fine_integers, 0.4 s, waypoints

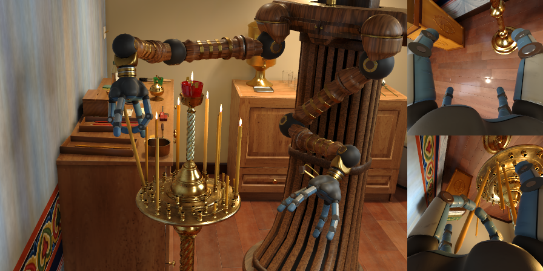R 925 -183 301, 21 33 -92, -51 84 18, 4, tips 0 -12 163, 116 0 176, 0 12 163, -116 0 177. L 519 251 -7, 69 -13 -71, -17 -99 2, 195, tips 0 110 179, 110 0 179, 0 -110 179, -110 0 179. Camera 1906 985 852, -71 -62 -34, -67 74 4
92513,-18269,30138,-7210,27275,3918,416,0,-1165,16294,11608,-13,17647,3,1210,16322,-11567,-27,17682,51946,25077,-650,28205,-2229,11630,19540,0,10977,17882,10978,-1,17882,-3,-10984,17878,-10980,6,17881

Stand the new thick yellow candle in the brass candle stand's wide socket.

91029,-17155,30058,-7335,26791,2824,0,0,-269,15589,11573,-13,17662,-71,-290,15124,-11530,-26,17699,51948,25080,-654,28211,-2227,11623,19540,0,10980,17881,10987,-1,17877,-6,-10987,17877,-10987,6,17877
